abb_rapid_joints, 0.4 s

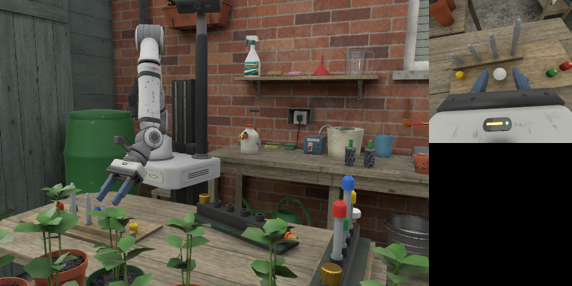R joints -47 34 124 -121 34 -26, 520 334 72, 75 9 -66, 12 -99 1, 54. Torso joints 529. Camera 1053 1165 373, -76 -63 -15, -64 77 1
MoveAbsJ [-47.0,34.3,123.8,-120.6,34.3,-25.9], vmax, fine, tool0;
g_MoveTo 53.6;
Set_torso [529.3];

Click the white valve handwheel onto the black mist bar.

MoveAbsJ [-46.3,38.9,121.6,-124.6,35.6,-22.6], vmax, fine, tool0;
